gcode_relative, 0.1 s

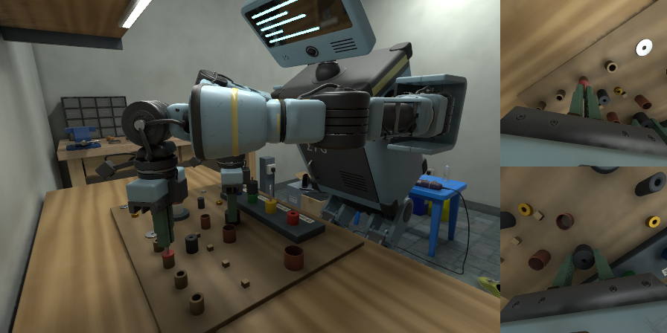R 492 19 38, 1 -1 -100, -46 -89 1, 36. L 675 95 68, 0 0 -100, -71 -70 0, 5. Base. Camera 780 526 308, -55 -80 -25, -82 57 -3

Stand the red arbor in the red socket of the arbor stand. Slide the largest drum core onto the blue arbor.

T1 G91 G1 X-0.1 Y0.1 Z3.0 A0.0 B0.0 C0.0 S30.0
T2 G91 G1 X0.0 Y0.0 Z2.8 A0.0 B0.0 C0.0 S0.0
